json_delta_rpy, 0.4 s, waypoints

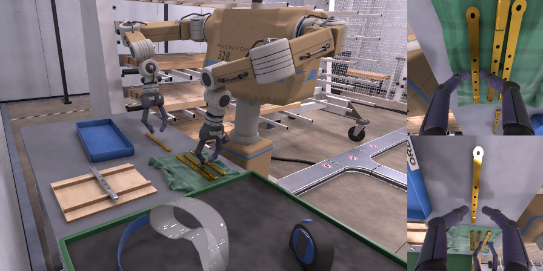R 304 -213 59, 3 24 -97, -99 10 0, 24, tips 0 -20 146, 0 20 147. L 277 48 16, -2 -14 -99, 99 -16 0, 13, tips 0 15 145, 0 -14 146. Base. Camera 904 653 459, -66 -66 -37, -72 69 5

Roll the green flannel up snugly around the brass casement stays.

{"right": {"position": {"x": 1.5, "y": 2.2, "z": -14.7}, "rotation": {"roll": 0.3, "pitch": 2.2, "yaw": -1.0}, "thumb": {"thumb_x": 0.0, "thumb_y": 0.5, "thumb_z": 0.0}, "index": {"index_x": 0.0, "index_y": -0.5, "index_z": -0.1}}, "left": {"position": {"x": 0.4, "y": 0.2, "z": 11.8}, "grip": 0.00, "thumb": {"thumb_x": 0.0, "thumb_y": -6.4, "thumb_z": -2.3}, "index": {"index_x": 0.0, "index_y": 8.5, "index_z": -3.2}}}
